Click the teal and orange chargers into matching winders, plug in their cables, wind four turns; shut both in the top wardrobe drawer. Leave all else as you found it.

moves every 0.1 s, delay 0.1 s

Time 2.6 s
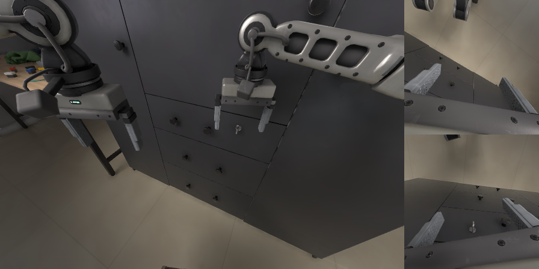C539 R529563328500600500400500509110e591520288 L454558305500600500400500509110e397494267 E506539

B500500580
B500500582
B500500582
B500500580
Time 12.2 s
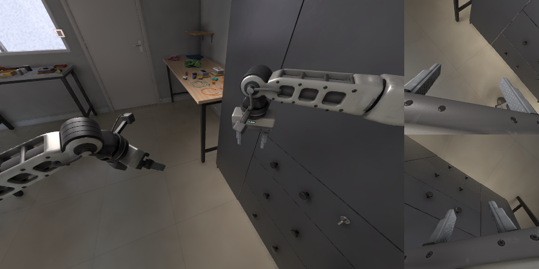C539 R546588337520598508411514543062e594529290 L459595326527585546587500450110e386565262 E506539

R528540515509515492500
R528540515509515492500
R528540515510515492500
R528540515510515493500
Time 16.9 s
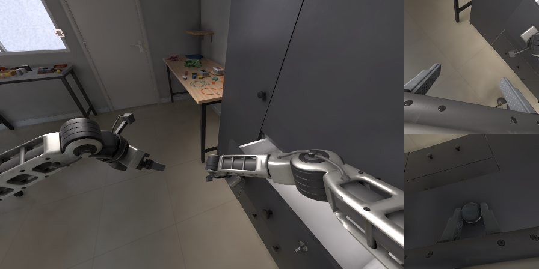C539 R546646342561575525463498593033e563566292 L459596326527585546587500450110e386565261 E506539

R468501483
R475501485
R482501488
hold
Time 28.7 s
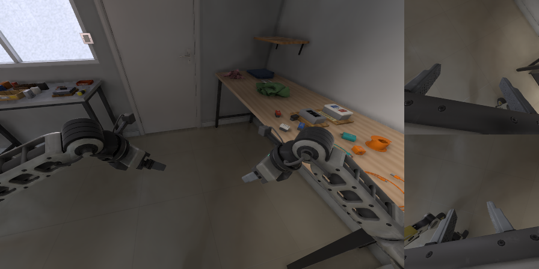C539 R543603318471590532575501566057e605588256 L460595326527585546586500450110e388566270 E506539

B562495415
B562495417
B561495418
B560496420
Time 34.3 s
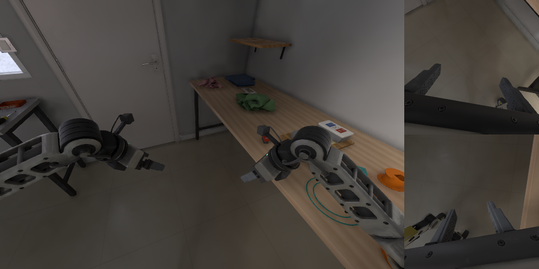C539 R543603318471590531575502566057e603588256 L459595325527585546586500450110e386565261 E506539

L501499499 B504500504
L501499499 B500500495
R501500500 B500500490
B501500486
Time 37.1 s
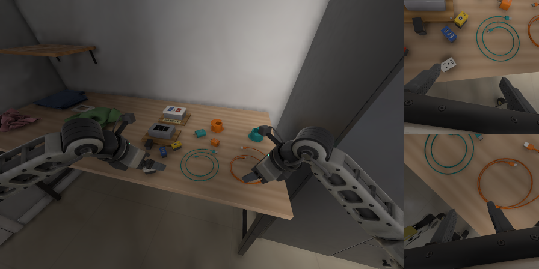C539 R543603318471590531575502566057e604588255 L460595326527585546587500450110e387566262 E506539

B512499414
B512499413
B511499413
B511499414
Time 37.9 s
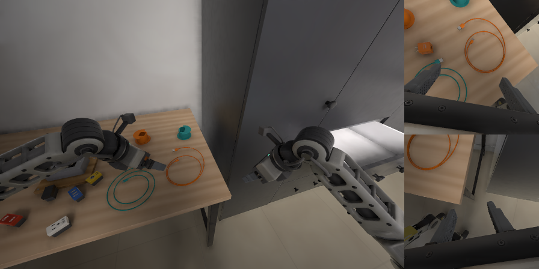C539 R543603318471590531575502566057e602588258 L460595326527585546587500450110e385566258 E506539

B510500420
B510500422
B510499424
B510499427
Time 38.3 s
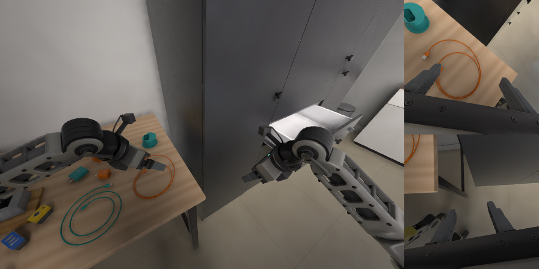C539 R543603318471590532575502566057e602588258 L460595326527585546587500450110e385566258 E506539

B509499429
B509500432
B508500435
B508499439
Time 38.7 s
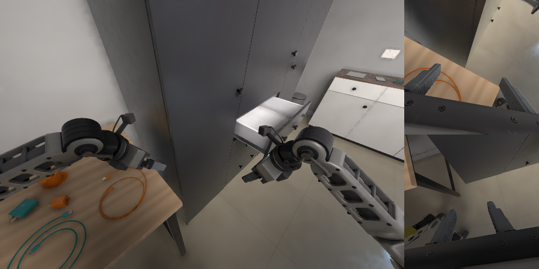C539 R543603318471590532575502566057e602588257 L460595326527585546587500450110e385566259 E506539

B508499442
B507500445
L499500500 B506500449
B506500453
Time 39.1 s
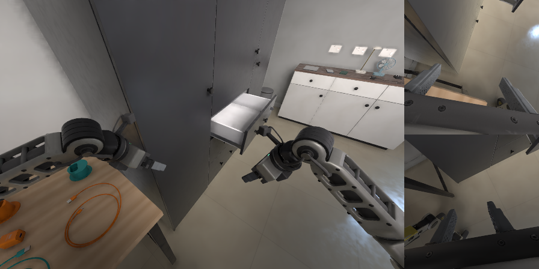C539 R543603318471590531575502566057e603588257 L460595326527585546587500450110e385566259 E506539

B506500457
B505500462
R499500500 B505500466
B504500470
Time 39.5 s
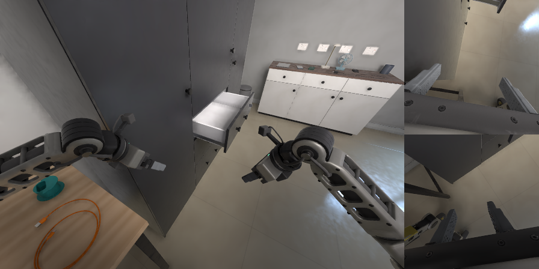C539 R543603318471590531575502566057e603588256 L460595326527585546587500450110e386565260 E506539

B503500475
B503499479
L499500499 B502500484
B501500489
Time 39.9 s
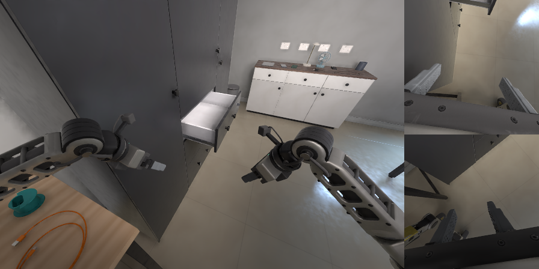C539 R543603318471590532575502566057e603588256 L460595326527585546587500450110e386566261 E506539

R499500500 B501500494
hold
hold
hold
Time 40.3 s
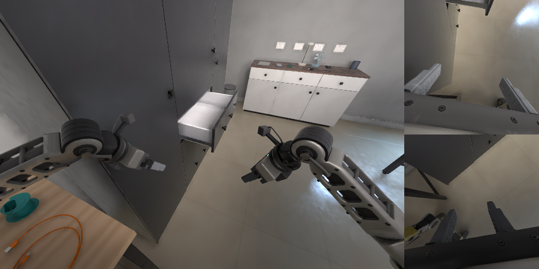C539 R543603318471590531575502566057e603588255 L459595326527585546587500450110e386565262 E506539

hold
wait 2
E511501
E536502
E570504
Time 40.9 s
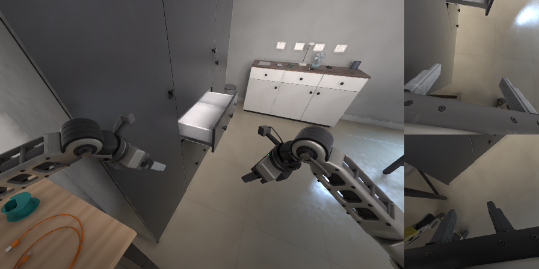C539 R544603318471590532576502565057e603588255 L460595326527585546586500449110e386565263 E506539

E602506
E624507
E632507
E624507
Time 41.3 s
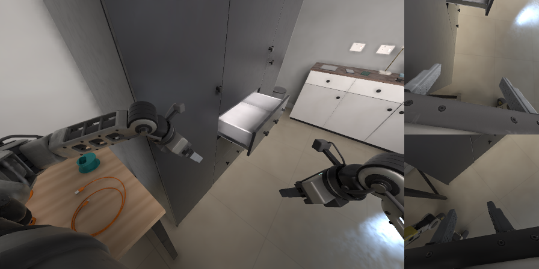C540 R574603298484590540594502533057e607587217 L499595335542585533562500421110e407565303 E527540

E601505
E566504
hold
hold
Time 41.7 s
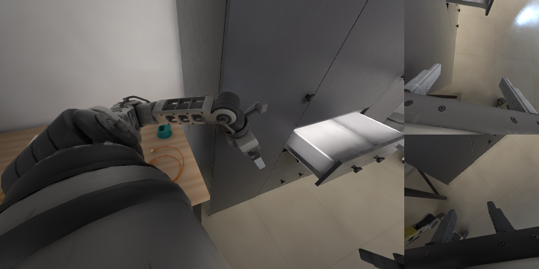C542 R598602261503590543599502490057e593587174 L546594327552585512523500403110e449564337 E552542

hold
hold
hold
hold
R504498494501503499500 L489503501500500500460
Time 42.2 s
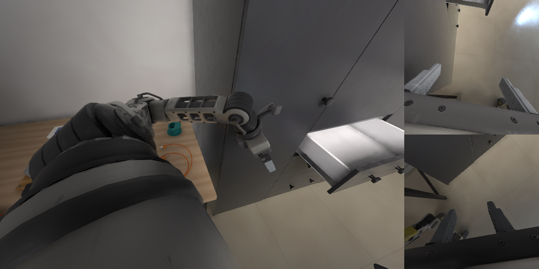C542 R600602254506590543598502482057e589587168 L554594324553585508515500401110e458564341 E557542

R508495487501507499500 L476507502500500500460
R513491479502512498500 L463510502500500500460
R517489473504515498500 L456512503500500501483
R520488470505517498500 L451512505500501505500
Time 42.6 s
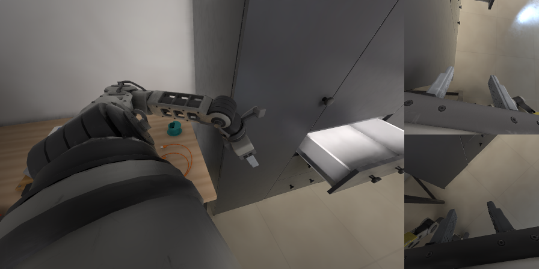C542 R604599247514589544595500470057e588586162 L542598324553585508515500401057e446554340 E557542

R519488470505516498500 L449511507500502508500
R515491477504513498500 L447510510499503512500
R510494485502509498500 L446509512499504515500
R506497492501504499500 L446508514499504516500
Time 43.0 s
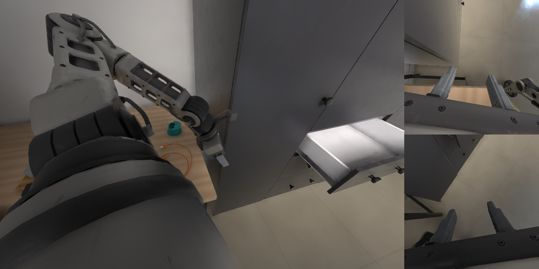C542 R612595236526585545587500450057e585583150 L519602328540591506512501401057e436518336 E557542

L445507514500504516500
R500500500500500500500 L445506514500504516500
L446507514499504517500
L446507514499504517500
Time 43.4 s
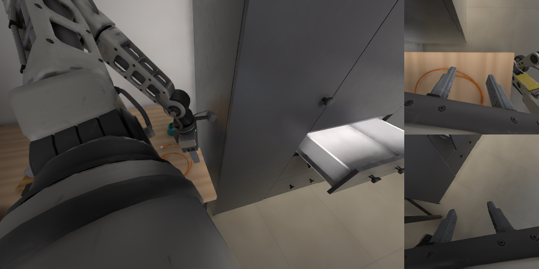C542 R613594235527585545586500448057e584582148 L498605333521598504506503400057e439498327 E557542

L446506514500504516500
L445505514500504515500
L446506514500504515500
L446506514500505515500
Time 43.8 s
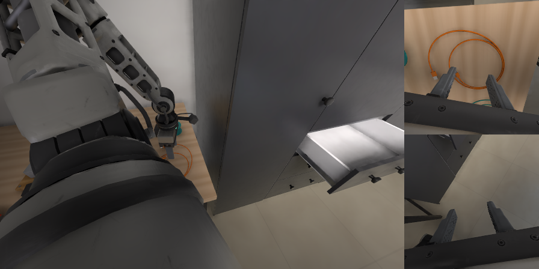C542 R613594235527585545586500448057e584582148 L475608339498600502500502400057e441491324 E557542

L446505514500505516500
L446504514501504515500
L446505514501504515500
L447505515501505515500
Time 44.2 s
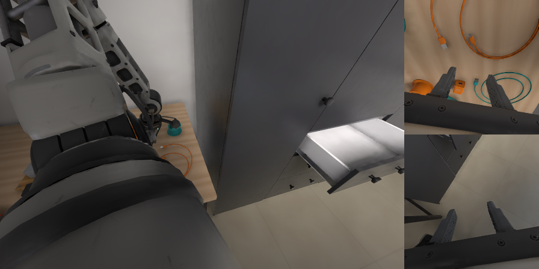C542 R613594235527585545586500448057e584582148 L448610345473596504492502400057e444490325 E557542

L449504514501505514500
L459503511501504511500
L471502508501503508500
L484501505
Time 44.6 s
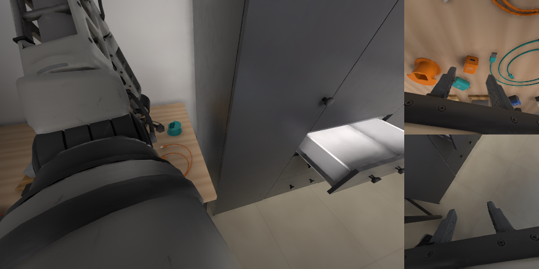C542 R613594235527585545586500448057e584582148 L428612350456590507485500401057e446493328 E557542

L495500501500500502500
L500500500
hold
L500501500500500500490
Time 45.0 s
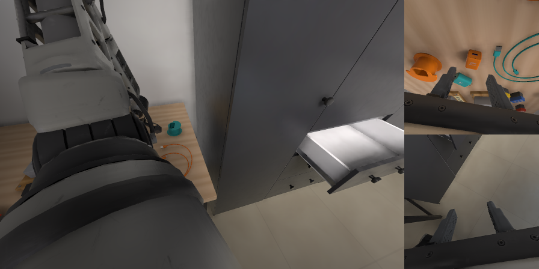C542 R613594235527585545586500448057e584582148 L426612351454588507485500401057e446494329 E557542

L501509500
L501520499
L501525499
L501525499
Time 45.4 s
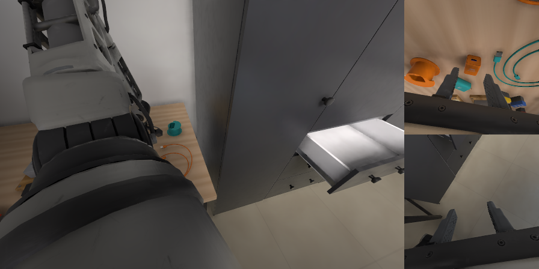C542 R613594235527585545586500448057e584582148 L426618351454588507485500401047e445498331 E557542

L501522500
L500519500
L500511500
L500504500
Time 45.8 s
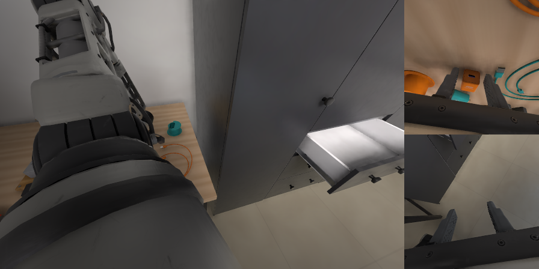C542 R613594235527585545586500448057e584582148 L426627351454588507485500401047e442507335 E557542

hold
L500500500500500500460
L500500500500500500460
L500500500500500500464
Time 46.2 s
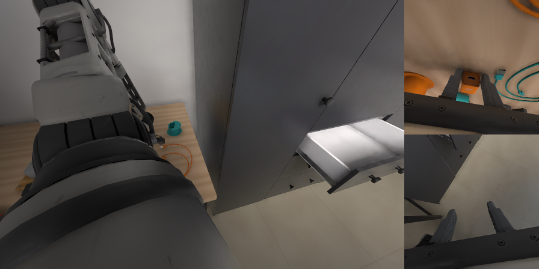C542 R613594235527585545586500448057e584582148 L426627351454588507485500401030e441508335 E557542

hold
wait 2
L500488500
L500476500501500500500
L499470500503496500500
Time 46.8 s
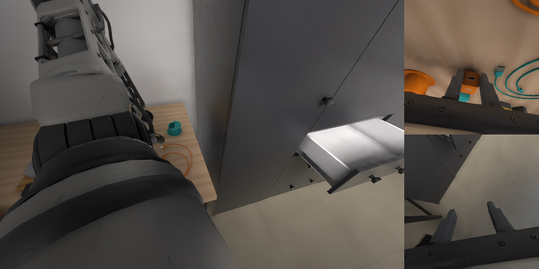C542 R613594235527585545586500448057e584582148 L426624351454588507485500401030e442506334 E557542

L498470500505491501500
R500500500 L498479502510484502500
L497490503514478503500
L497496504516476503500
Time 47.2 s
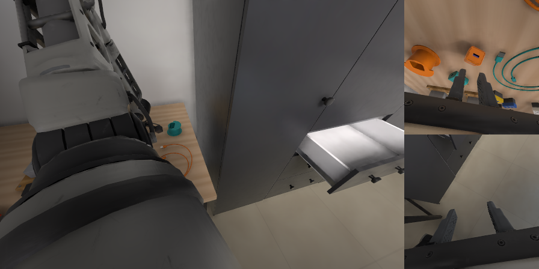C542 R613594235527585545586500448057e584582148 L425614351451586509502512401008e444496330 E557542

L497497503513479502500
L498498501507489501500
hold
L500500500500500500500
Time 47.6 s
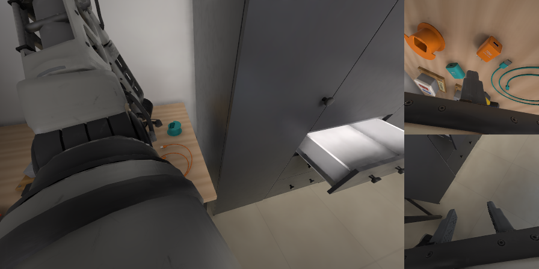C542 R613594235527585545586500448057e584582148 L424612352446584510525527407000e442497329 E557542

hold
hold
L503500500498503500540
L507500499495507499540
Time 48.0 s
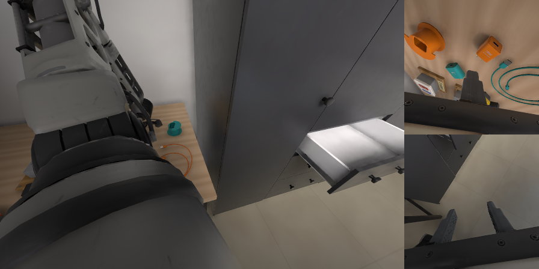C542 R613594235527585545586500448057e584582148 L424612352446584510525526407000e442497329 E557542

L512499498491512499540
L516499498488516498518
L518499499487518498500
L517499499488517498500
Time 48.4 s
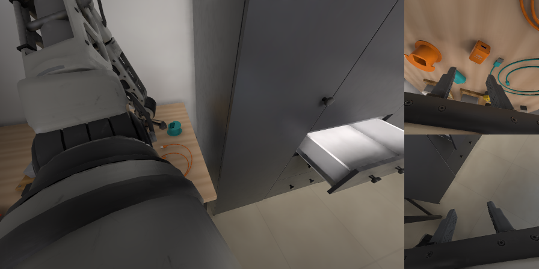C542 R613594235527585545586500448057e584582148 L429612352449586508509515401057e444496329 E557542

L513499498491513498500
L508499499494508498500
L504500500497504499500
hold
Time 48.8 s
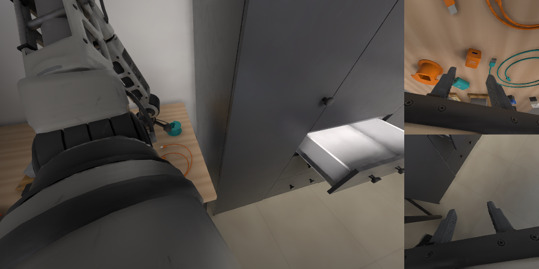C542 R613594235527585545586500448057e584582148 L435612351453588505489500401057e445495329 E557542

hold
hold
L500511500500500500490
L500522500
L500527500
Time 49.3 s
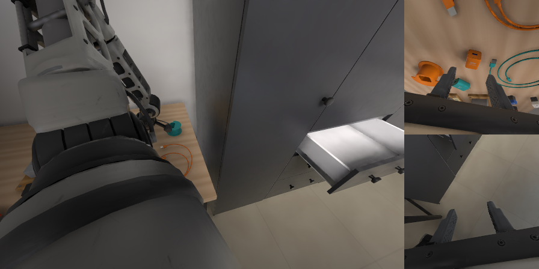C542 R613594235527585545586500448057e584582148 L435613351453588505488500401052e444497331 E557542

L500526500
L500523499
L500518500
L500510500
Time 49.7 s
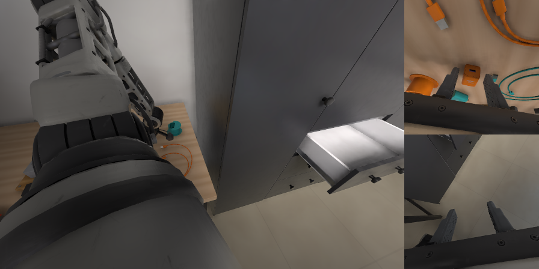C542 R613594235527585545586500448057e584582148 L435625351453588505488500401047e442508335 E557542

hold
hold
L500500500500500500460
L500500500500500500460
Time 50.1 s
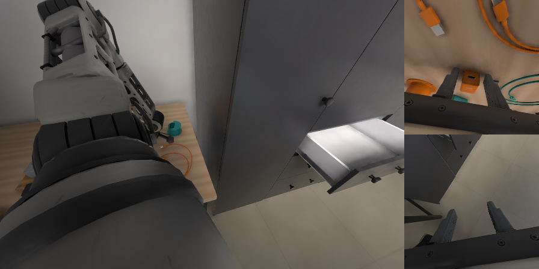C542 R613594235527585545586500448057e584582148 L435627351453588505488500401047e441510336 E557542

L500500500500500500470
hold
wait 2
L500488500
L500475500501499500500
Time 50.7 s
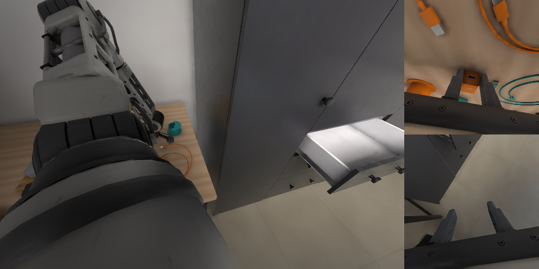C542 R613594235527585545586500448057e584582148 L435627351453588505488500401030e441510336 E557542

L499469501504495501500
L498471501507489502500
L495481502511482502500
L493490503515477503500
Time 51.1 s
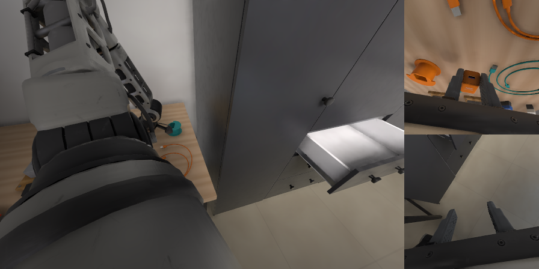C542 R613594235527585545586500448057e584582148 L435614352451587507500508400030e443499332 E557542

L493494503516474504500
L494495503517474504500
L493495503518474504500
L493495503518475503500
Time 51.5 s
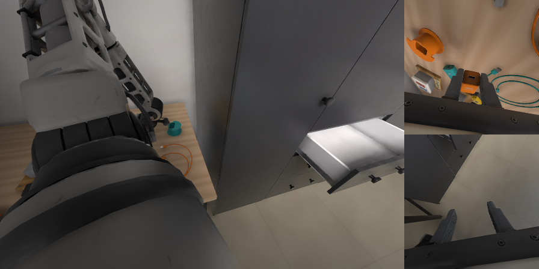C542 R613594235527585545586500448057e584582148 L432612353445583507531529410030e443499331 E557542

L493494503519476503500
L493494503520476503500
L494495503520476503500
L493495503520476503500
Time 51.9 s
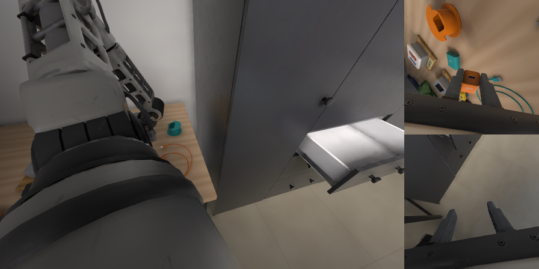C542 R613594235527585545586500448057e584582148 L429609354437577509561556443030e442500331 E557542

L493494503521477503500
L494494502521477503500
L494495502522477503500
L494495503523478503500
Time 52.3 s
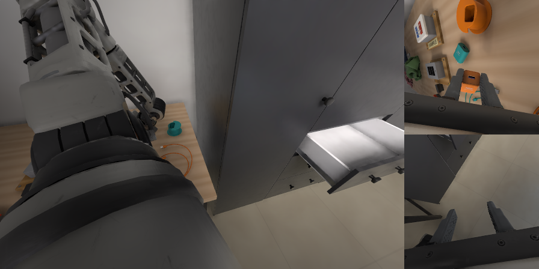C542 R613594235527585545586500448057e584582148 L426607355431572509570570487030e440502331 E557542

L493494503523479503500
L494494503523480503500
L494494502524480503500
L494494503524480503500
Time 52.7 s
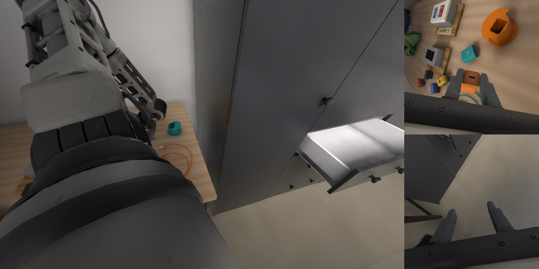C542 R613594235527585545586500448057e584582148 L423605356424565510564569533030e439504332 E557542

L493494503525480503500
L493495503525481502500
L493495502525482502500
L494494502526483503500
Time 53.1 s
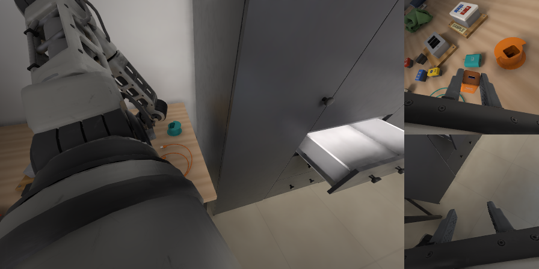C542 R613594235527585545586500448057e584582148 L420602358419558510546551573030e438506332 E557542

L494494503527483503500
L494494503526484502500
L495495502523485502500
L496495502520487502500
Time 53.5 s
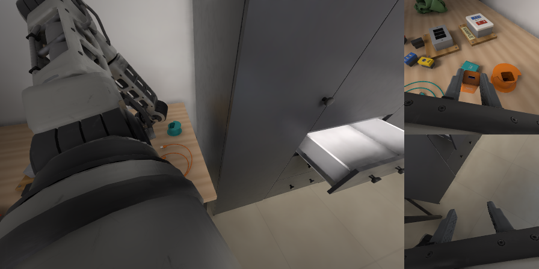C542 R613594235527585545586500448057e584582148 L417600359414551510523520595030e438508332 E557542

L497496502515491502500
L497498501510495501500
L499499500505497500500
hold
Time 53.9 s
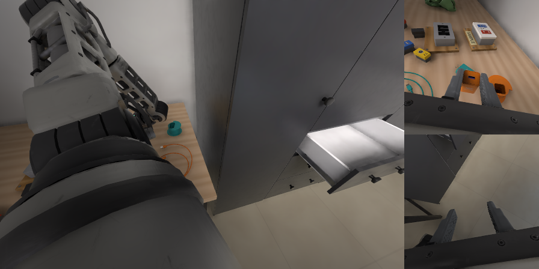C542 R613594235527585545586500448057e584582148 L416598359412547510511500599030e437509333 E557542

L500500500
hold
L499500502
L497501510501500499500
L495503521502500496500
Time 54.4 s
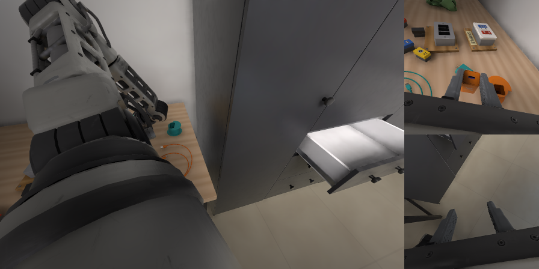C542 R613594235527585545586500448057e584582148 L416598360412547509510500599030e437509333 E557542

L492505533503500494500
L489506542504500493500
L489506544505500492500
L490507539504500493500
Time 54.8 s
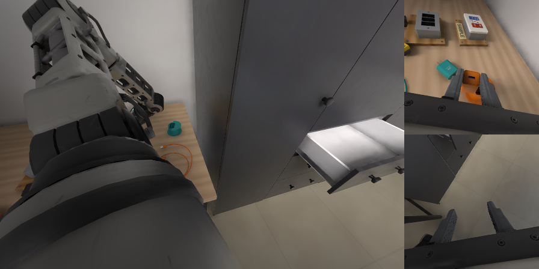C542 R613594235527585545586500448057e584582148 L412601375417554511509494599030e436511333 E557542

L494511524503501496500
L498515510
L500516502
L500516500
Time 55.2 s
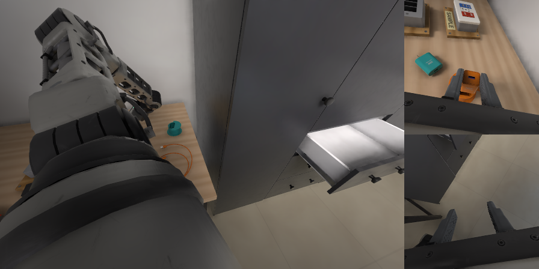C542 R613594235527585545586500448057e584582148 L409606384420558513509490599030e436517335 E557542

L500511500
L500506500
L500503500
L500503499
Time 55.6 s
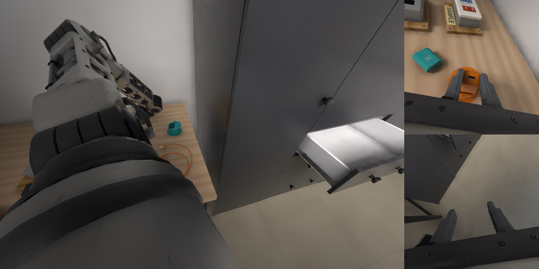C542 R613594235527585545586500448057e584582148 L409610384420558514509490599030e436521336 E557542

L499502499
L498501498
L498500499499500501500
L499500499498500503500
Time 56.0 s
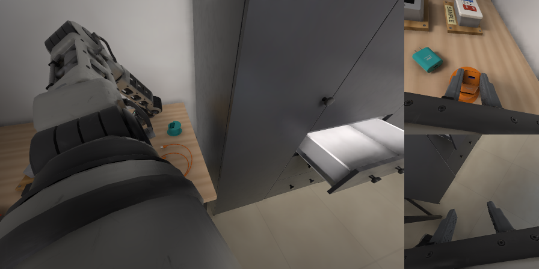C542 R613594235527585545586500448057e584582148 L409611383420558514510490599030e436522336 E557542

L501501500497500505500
L502501500496500506500
L501501501496500507500
L501502501497500507500
